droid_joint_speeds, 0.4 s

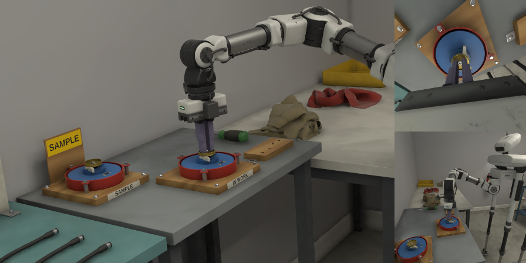R joints 19 110 -92 97 -70 86 92, 687 264 79, 0 0 -100, -27 -96 0, 9. Torso joints 575. Base. Camera -297 1418 526, 64 -73 -26, -77 -64 -9

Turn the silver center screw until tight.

[0.01, 0.09, -0.08, 0.01, 0.08, -0.10, 2.20, 0.94, 0.000, 0.000, 0.000, 0.000]
